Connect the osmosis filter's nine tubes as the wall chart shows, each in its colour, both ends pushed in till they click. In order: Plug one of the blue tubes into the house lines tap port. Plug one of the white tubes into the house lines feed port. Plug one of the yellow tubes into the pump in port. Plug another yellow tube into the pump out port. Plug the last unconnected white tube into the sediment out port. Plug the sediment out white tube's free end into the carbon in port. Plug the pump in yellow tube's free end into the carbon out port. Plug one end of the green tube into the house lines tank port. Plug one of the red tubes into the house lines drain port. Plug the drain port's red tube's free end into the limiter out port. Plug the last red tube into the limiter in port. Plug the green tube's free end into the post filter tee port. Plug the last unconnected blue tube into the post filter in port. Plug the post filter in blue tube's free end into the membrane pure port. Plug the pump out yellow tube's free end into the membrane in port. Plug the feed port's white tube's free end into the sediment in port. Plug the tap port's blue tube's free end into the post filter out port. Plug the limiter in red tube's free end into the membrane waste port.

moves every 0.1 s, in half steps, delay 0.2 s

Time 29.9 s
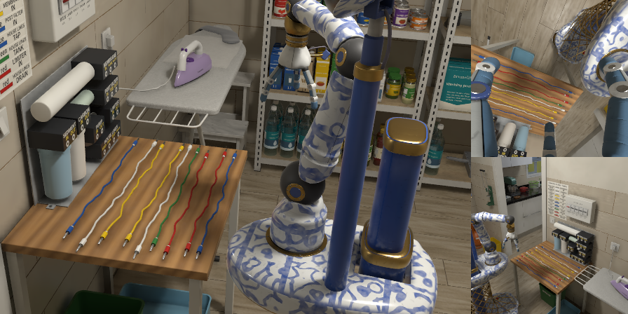C528 R545661654500600501474501404142t500418647i571541647m429541647e571607577

hold
R500494500
R500480500e500482500
R500464500e500464500
R500456500e500456500
R500458500e500458500
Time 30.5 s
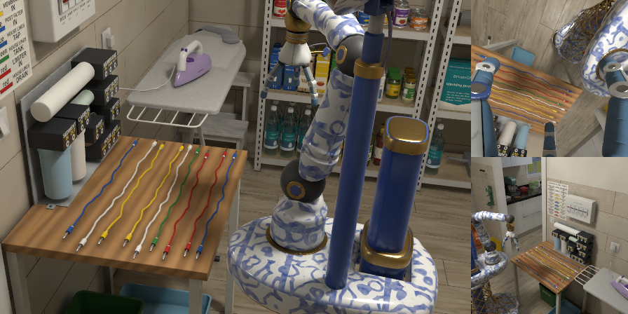C528 R545656654500600501474501404142t500418647i571541647m429541647e571603577

R500464500e500460500
R500478500e500472500
hold
hold
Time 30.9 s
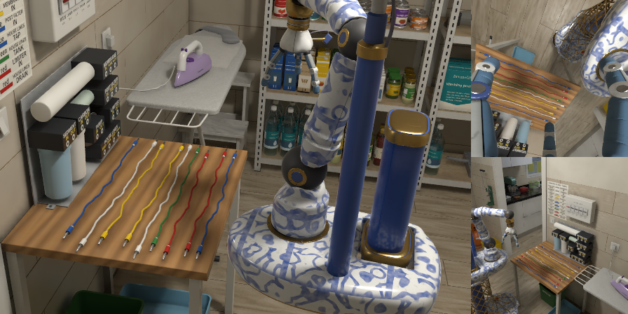C528 R545649654500600501474501403142t500418647i571541647m429541647e571594577

hold
hold
hold
R500500500 B500498500
B501494501
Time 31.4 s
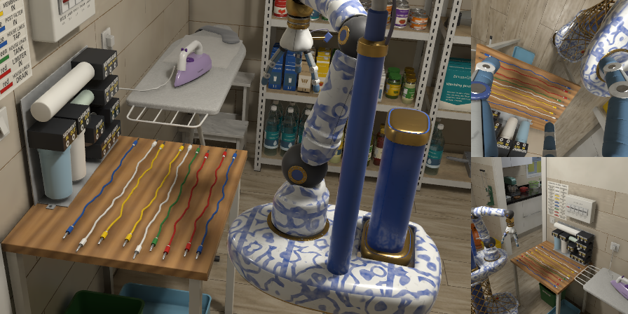C528 R545649654500600501474501403142t500418647i571541647m429541647e571594577

B503487502
B504480502
B505473503
B506467504
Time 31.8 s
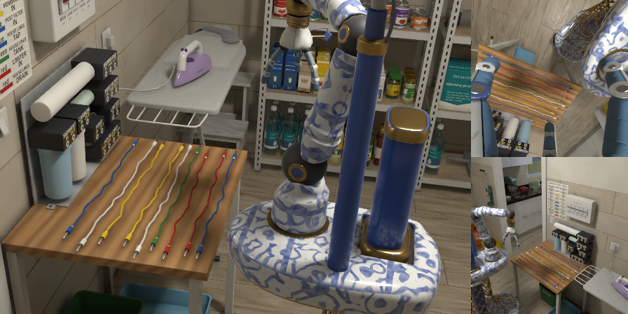C528 R545649660500600501474501403142t500418647i571541647m429541647e571594583

B508462504
B509457505
B509453505
B510448506
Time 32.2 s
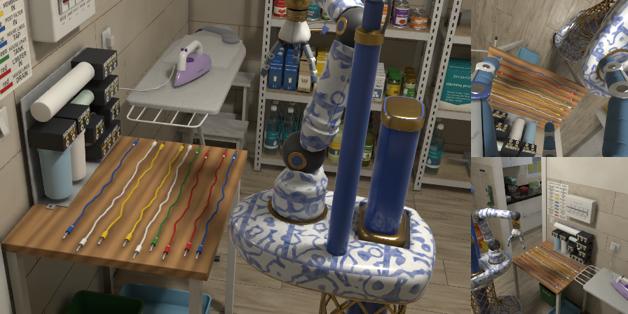C528 R545649676500600501476501403142t500418647i571541647m429541647e572594599

B511445506
B511443506
B511443507
B511441507
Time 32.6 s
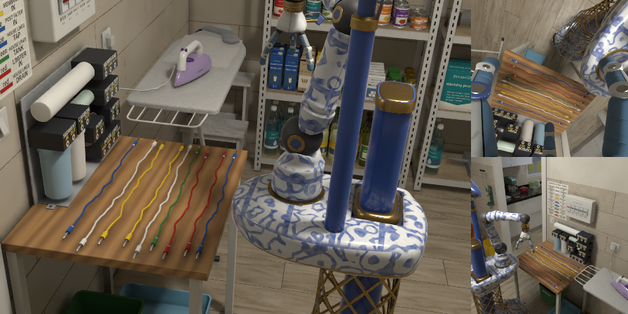C528 R544649701500600501477501403142t500418647i571541647m429541647e573594624

B511442506
B511444506
B511446506
B510449506
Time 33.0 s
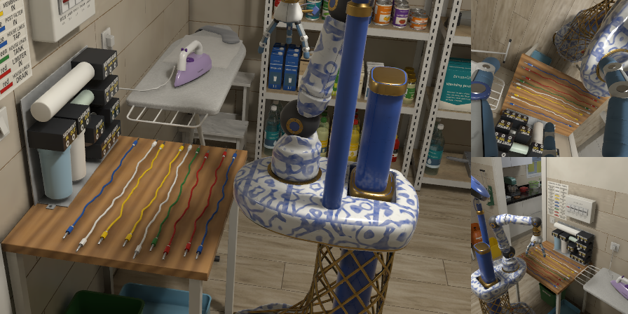C528 R544649727500600501479501402142t500418647i571541647m429541647e574594651

B509452506
B508457505
B508462504
B507468503
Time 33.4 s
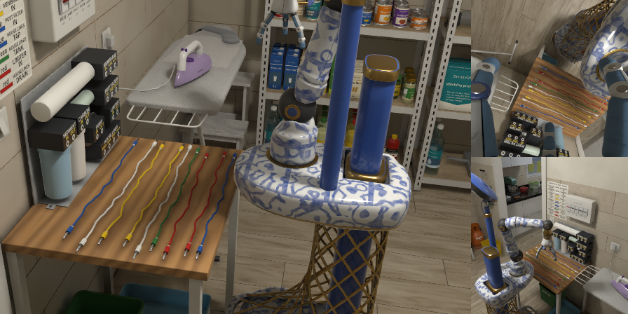C528 R543649748500600501481501402142t500418647i571541647m429541647e575594673

B505475503
B503481503
B502487501
hold
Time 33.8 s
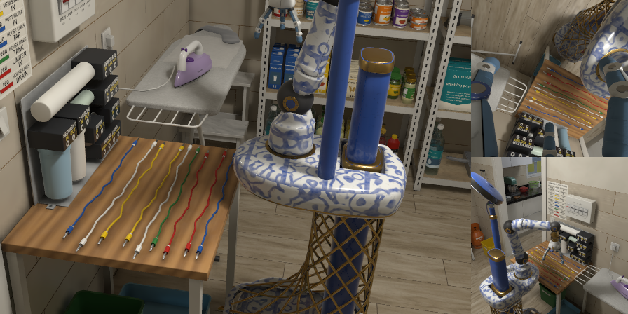C528 R542649760500600501482501402142t500418647i571541647m429541647e574594685

hold
hold
hold
hold
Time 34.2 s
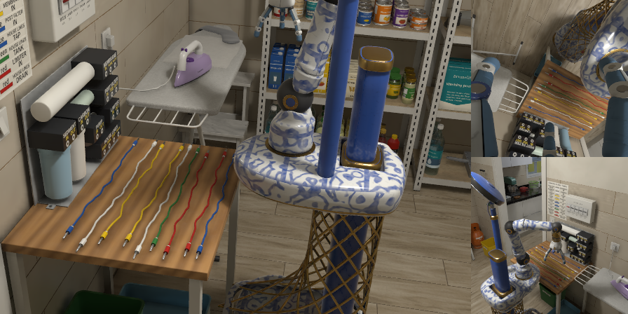C528 R542648761500600501482501402142t500418647i571541647m429541647e574594686

hold
R494504498500502500500t500502500i499499500m501499500
R484512499500506500500t500507500i494497500m506497500
R469520499500512500500t500512500i490494500m510494500
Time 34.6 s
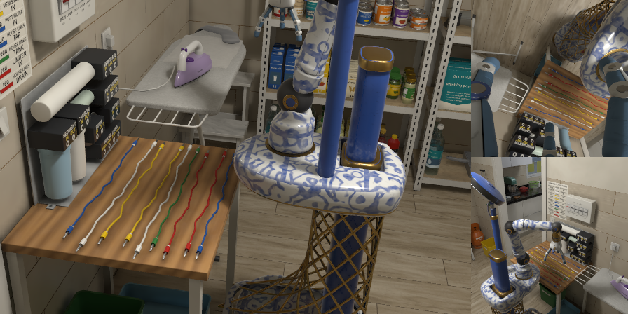C528 R542649761500600501481501402142t500419647i571541647m429541647e574594686

R459528497500516500500t500511500i490495500m510495500
R448534495500520500500t500509500i491495500m509495500
R443538496500522500500t500506500i491495500m509495500
R441540495501524503500t500505500i491494500m509494500
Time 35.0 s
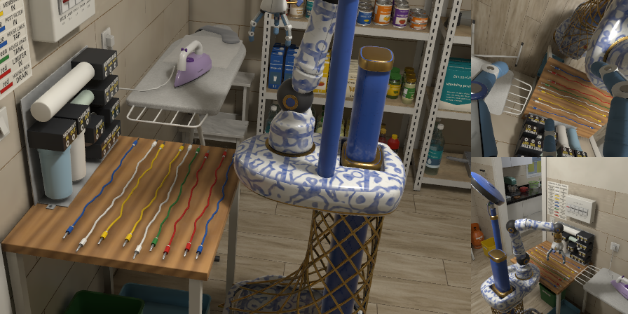C528 R533655760501600501470501405121t500432647i559534647m441534647e570593687

R443540496501524503500t500505500i491495500m509494500
R441538495500522500500t500506500i491495500m509495500
R441540495500522500500t500507500i491495500m509495500
R441540495501522503500t500508500i490494500m510495500
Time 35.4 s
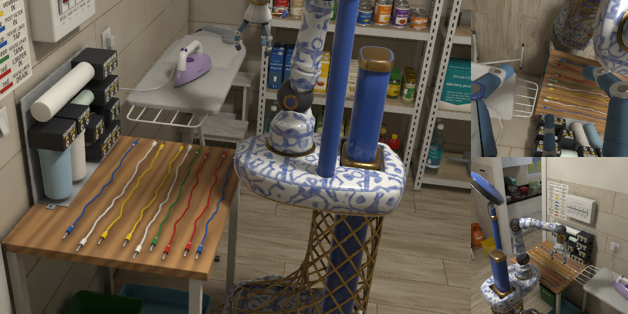C528 R520664759501600500453501412100t500438647i549528647m451528647e562592690

R443540496501524503500t500508500i490494500m510494500
R443538496502524501500t500508500i490494500m510494500
R440538496500522500500t500508500i490494500m510494500
R441540495499522502500t500509500i489494500m511494500
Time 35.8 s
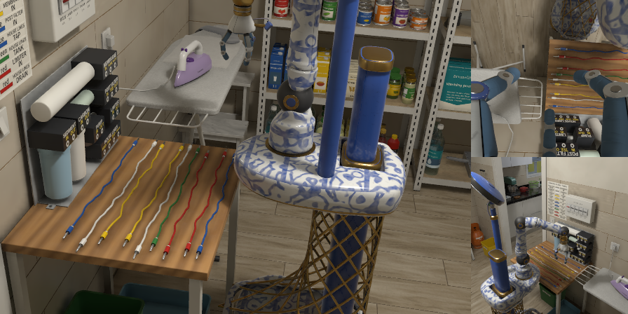C528 R506674758501600500438501422076t500448647i537522647m463522647e552592693

R441540495501522503500t500512500i489494500m511494500
R443540496501524503500t500512499i489493499m511493499
R443538496501524503500t500513499i489494499m511494499
R442538497502522501500t500513500i495497500m505497500
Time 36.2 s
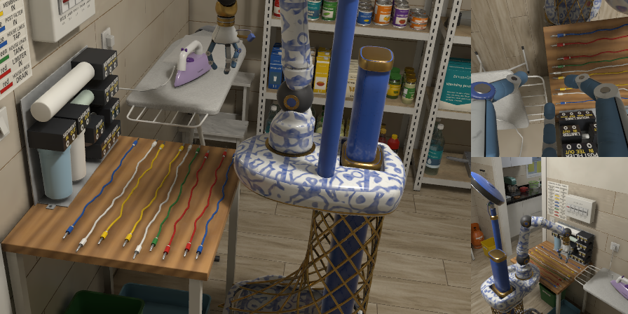C528 R493683757500600500425500434048t500461647i525515647m475515647e540593696

R443538496502522501500t500512500i496498500m504498500
R441540495501522503500t500511500m502499500
R442540497501522503500t500507497i488493495m513493495
R443538496500522500500t500501500i499499500m501499500
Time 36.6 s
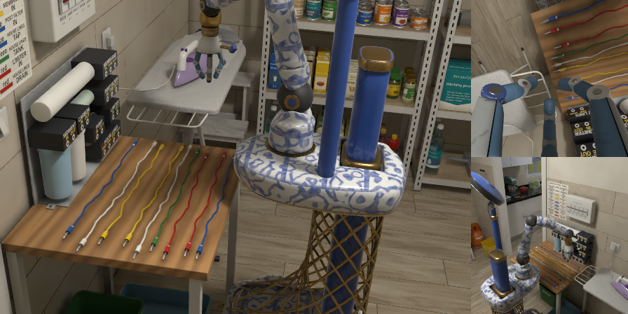C528 R480692756500600500415500448029t500476647i519511647m481511647e528596699

R441538495500522500500t500504499i495497498m505497498
R440540496501524503500t500514495i486492492m513492492
R442540497501524503500t500501501i503502501m497502501
R443540496501522503500t500497502
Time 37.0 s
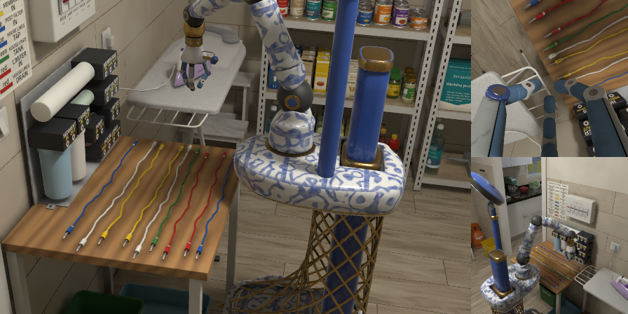C528 R467702755500600500407500464012t500483645i511506644m489506644e515601701

R443540496502522501500m490506505
R441540495502524501500
R440540496501524503500i502501501e448538499
R442538497501522503500e449540497
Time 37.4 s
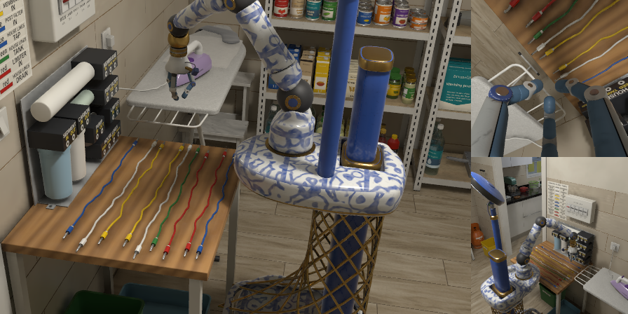C528 R454711754500600500402500482022t500480646i516510646m484510646e504608702

R443538496501522503500
R441540495501522503500
R440540496501522503500
R440540496499524502500
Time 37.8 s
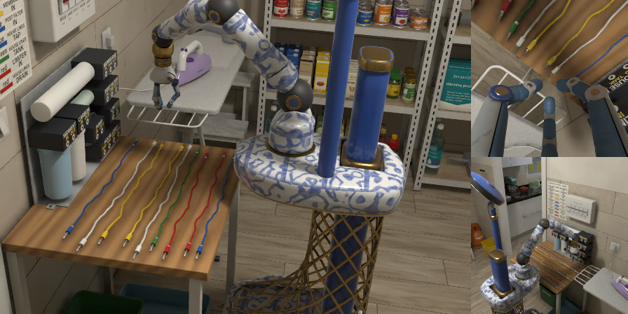C528 R441720753499600500400499499024t500480647i517510647m483510646e492618702

R443540496500522500500
R446544498502520501500
R448546499501516503500
R458546501501510503500
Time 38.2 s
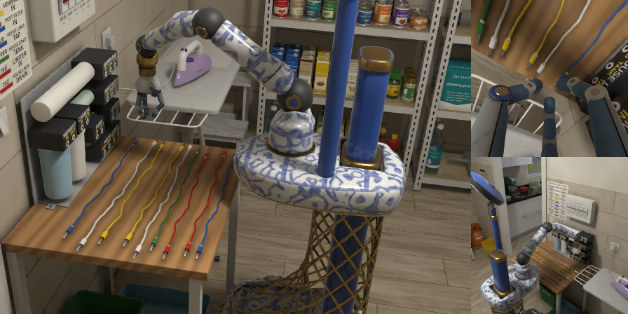C528 R428730752500600500401500517024t500480647i517510647m483510646e483630703

R469546503501506503500
R479534503
R489522502
R494510501
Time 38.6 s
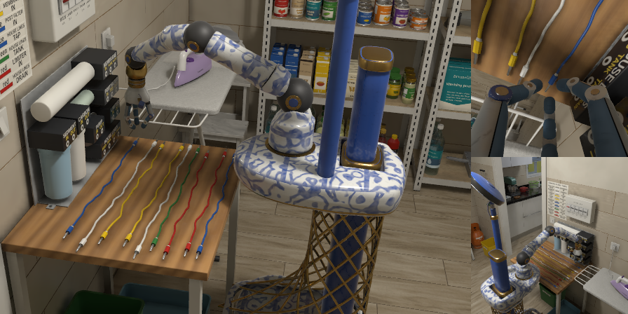C528 R420739752499600500402499522024t500480647i517510647m483510646e478640705

hold
hold
hold
R494512498
R489526495501498498500
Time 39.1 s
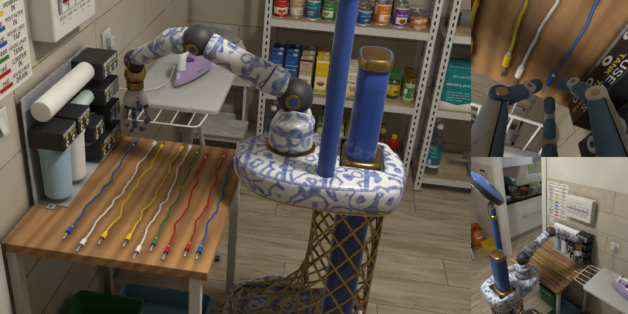C528 R420741752498600500402498522024t500480647i517510647m483510646e477641705

R483538493501494498500
R479544491501494498500
R484540494501496498500
R492532497
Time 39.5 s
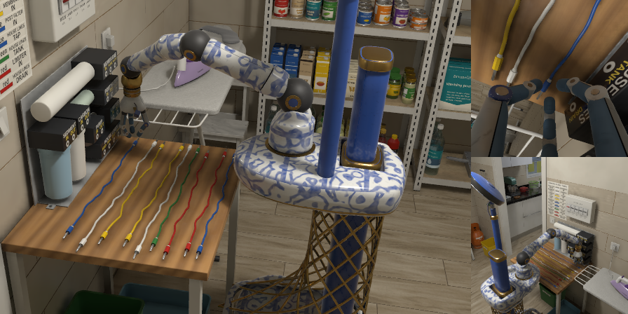C528 R416749751500600501402500519024t500480647i517510647m483510646e475648706

R497526501
R500526500
R500520500
R500514500
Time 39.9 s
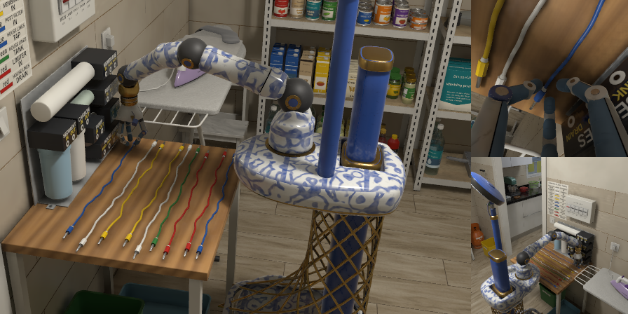C528 R415756750500600501402500518024t500480647i517510647m483510646e473653707

R502508501
hold
hold
hold
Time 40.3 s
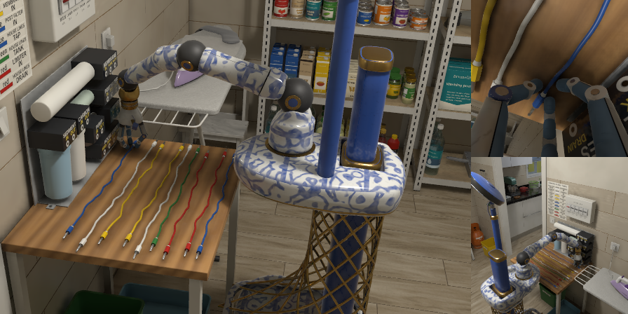C528 R415758750500600501402500518024t500480647i517510647m483510646e473655707

R500504500
R500508500
R500506500
hold
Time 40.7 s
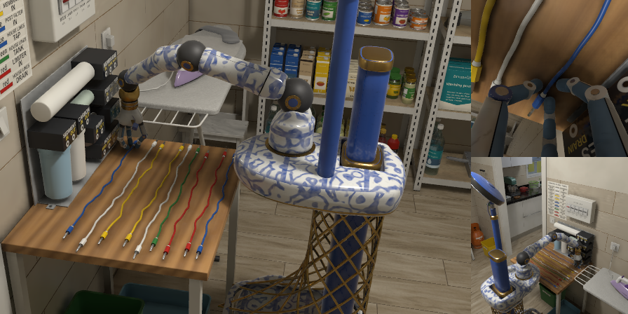C528 R415759750500600501402500518024t500480647i517510647m483510646e473655707

hold
R500504500
R500508500
R500506500
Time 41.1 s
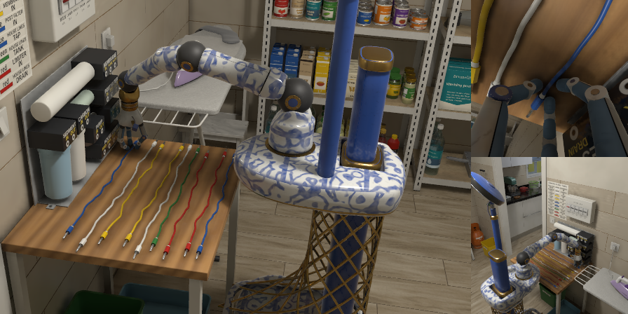C528 R415759750500600501402500518024t500480647i517510647m483510646e473656708

hold
hold
Rt500505500i496498500m504498500
hold
hold
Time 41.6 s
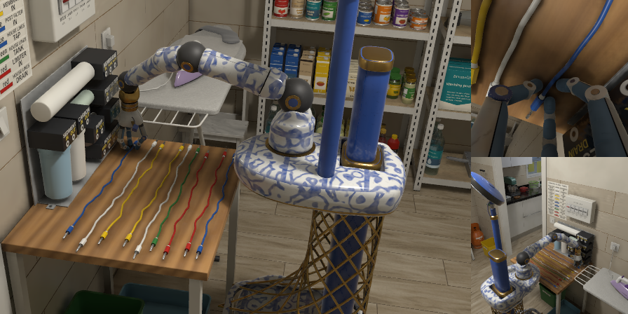C528 R415759750500600501402500518023t500481647i517510646m483510646e473656708

Rt500503499i496497498m505497498
Rt500511495i486492493m514492492
Rt500518490i479488486m522487485
Rt500518490i479488485m520488485
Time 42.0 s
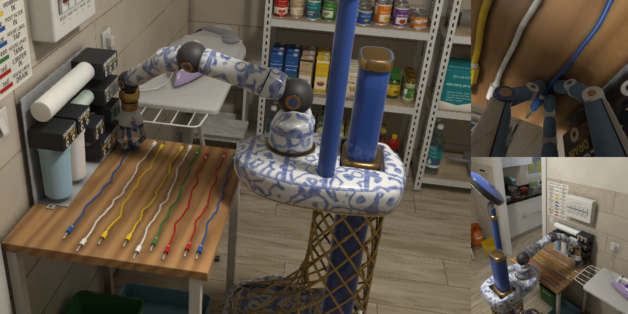C528 R415760750500600501402500518009t500486645i511506645m490506645e473656708

Rm517489487
Ri482490487m513489489
Rt500516491
R500494500m512489490e499498494
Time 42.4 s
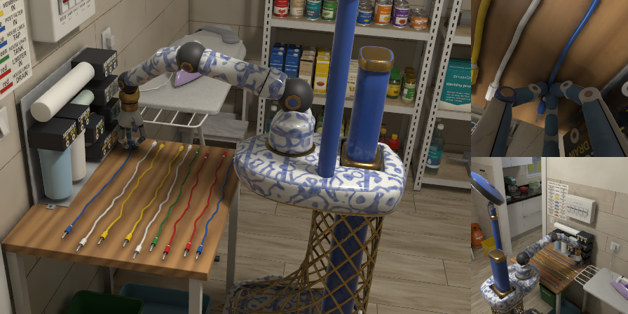C528 R415760750500600501402500518001t500488644i508504643m499505641e473656708

R503482499e501488491
R506464499e506472492
R511448498e509460489
R511448498i481489487
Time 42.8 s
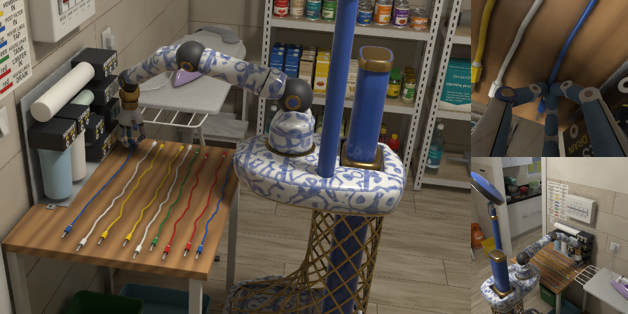C528 R416756750500600501402500518002t500489644i508505643m498505641e473653706

R508458498
R506474499
R503488499
Rt500517491
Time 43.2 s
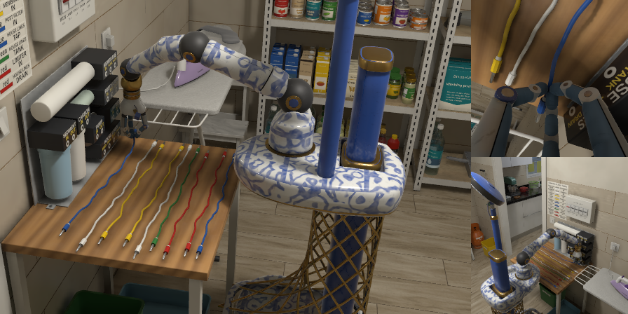C528 R418747750500600501402499518001t500488645i508504644m498505641e475646704

hold
hold
Ri481489486m513488490
hold
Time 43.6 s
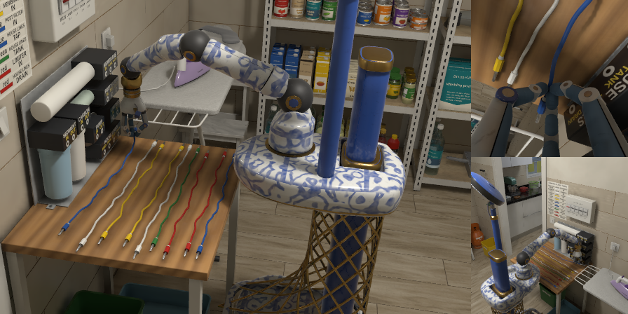C528 R418746750500600501402500518001t500489645i508505644m498505641e475646704

hold
Rt500517490i480489486m513488489
hold
R500500500500498500500
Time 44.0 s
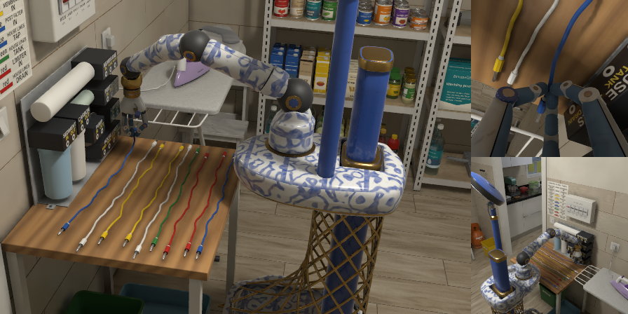C528 R418746750500600501402500518001t500489645i508505644m498505641e475646704

R503500499500494500500
R507498497500490500500
R509498494500482500500
R512498493498474499500
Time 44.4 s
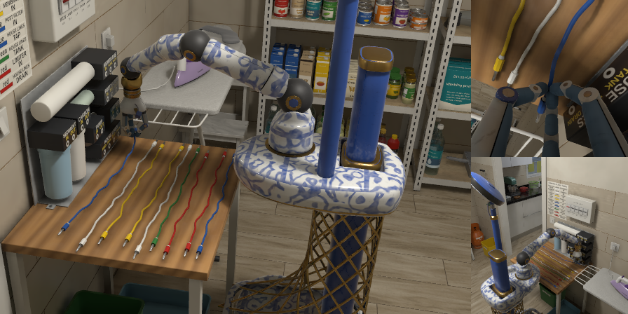C528 R418746750500600501401500514001t500489645i508505644m498505641e476645704

R514500493498470499500
R514498493500468500500
R513498494500466500500
R512500493498464499500
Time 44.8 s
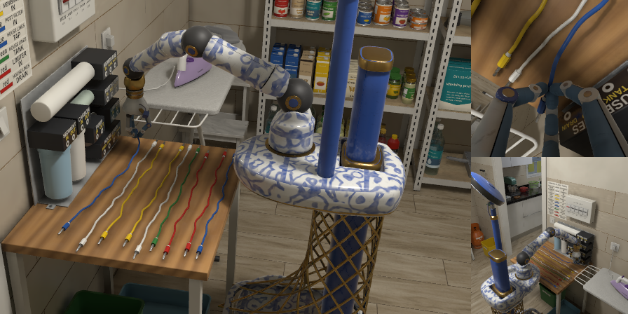C528 R421746748500600501400500492001t500489645i508505644m498505641e477641704

R511500495498466499500
R511500495500466500500
R509498497500464500500
R508498498498464499500
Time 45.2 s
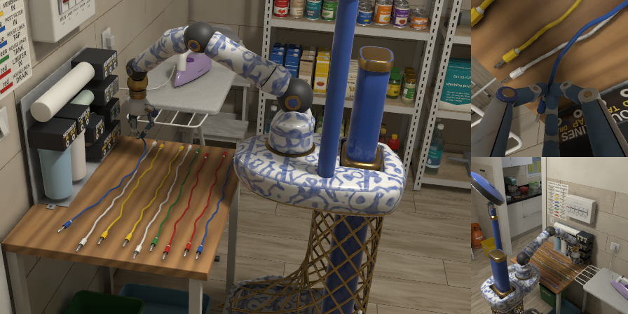C528 R423746747499600500406500465001t500489645i508505644m498505642e479638706

R507500497499464497500
R507500497501466498500e504492501
R509498497500464500500
R509498497500464500500
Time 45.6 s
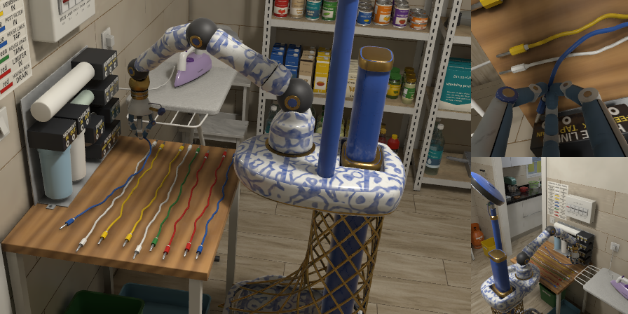C528 R425746746500600500420500441001t500489645i508505644m498505642e480636707

R508498498500464500500
R507500497498464499500
R507500497498466499500
R504500498500468500500
